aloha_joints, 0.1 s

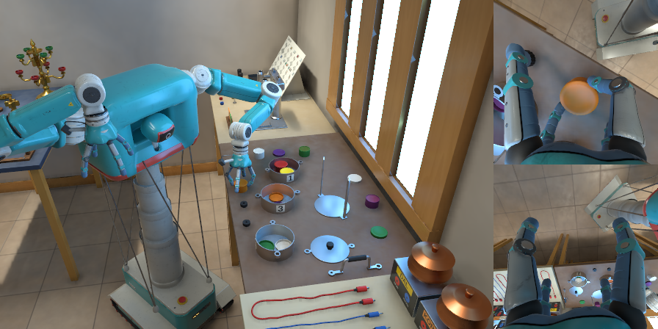R joints 91 86 -50 123 123 -107 -24, 315 -302 1162, 0 0 -100, 0 100 0, 126, tips 0 -73 123, 72 0 123, 0 72 123, -72 0 123. L joints 41 63 -63 134 -125 74 -69, 321 211 815, 14 -20 -97, -83 -55 -1, 49, tips 0 32 123, 88 0 116, 0 -31 122, -88 0 116. Torso joints 438. Base. Camera 1259 -746 1761, -58 61 -54, 74 67 -3
[0.716, 1.096, -1.100, 2.342, -2.173, 1.283, -1.196, 0.39, 0.000, 0.032, 0.123, 0.088, 0.000, 0.116, 0.000, -0.031, 0.122, -0.088, 0.000, 0.116, 1.593, 1.499, -0.865, 2.155, 2.152, -1.867, -0.415, 1.00, 0.000, -0.073, 0.123, 0.072, 0.000, 0.123, 0.000, 0.072, 0.123, -0.072, 0.000, 0.123, 0.438, 0.000, 0.000, 0.000]

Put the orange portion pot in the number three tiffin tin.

[0.750, 1.113, -1.068, 2.369, -2.118, 1.314, -1.169, 0.27, 0.000, 0.018, 0.118, 0.086, 0.000, 0.117, 0.000, -0.011, 0.116, -0.086, 0.000, 0.117, 1.593, 1.499, -0.865, 2.155, 2.152, -1.866, -0.415, 1.00, 0.000, -0.073, 0.123, 0.072, 0.000, 0.123, 0.000, 0.072, 0.123, -0.072, 0.000, 0.123, 0.438, 0.000, 0.000, 0.000]
